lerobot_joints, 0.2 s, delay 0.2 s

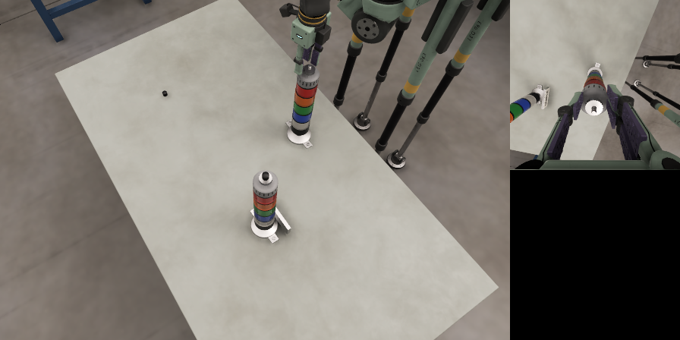R joints 67 119 -54 122 -46 101 143, 520 48 329, 0 0 -100, -96 -28 0, 40. Torso joints 614. Base. Camera 1010 578 1117, -24 -38 -89, -84 55 -1
{"j1.pos": 66.8, "j2.pos": 118.7, "j3.pos": -53.5, "j4.pos": 122.1, "j5.pos": -46.1, "j6.pos": 100.8, "j7.pos": 143.4, "grip.pos": 33, "t1.pos": 614.1, "forward.pos": 0.0, "left.pos": 0.0, "turn_left.pos": 0.0}

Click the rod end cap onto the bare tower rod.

{"j1.pos": 75.9, "j2.pos": 108.3, "j3.pos": -57.1, "j4.pos": 125.5, "j5.pos": -55.4, "j6.pos": 103.8, "j7.pos": 133.4, "grip.pos": 31, "t1.pos": 614.4, "forward.pos": 0.1, "left.pos": 0.1, "turn_left.pos": 0.0}
